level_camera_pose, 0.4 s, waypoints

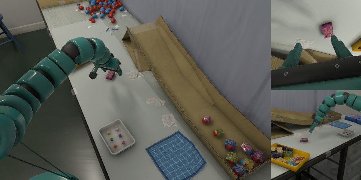R -114 646 747, 16 89 43, -93 -1 37, 72. Camera 732, 0 72 69, 100 1 0
R472661437516589543407499537072

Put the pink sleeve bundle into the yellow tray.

R464662442514588545405500531072
